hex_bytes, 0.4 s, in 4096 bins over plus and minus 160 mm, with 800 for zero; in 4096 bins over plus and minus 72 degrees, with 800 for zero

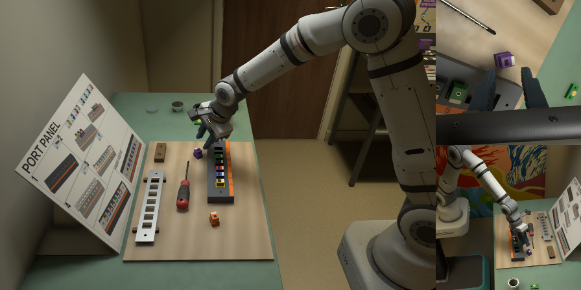R -27 590 803, -33 91 26, -53 -40 75, 31. Base. Camera 674, 2 60 80, 100 -3 0

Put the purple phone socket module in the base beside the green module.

80581584185F7E1804B86800800800
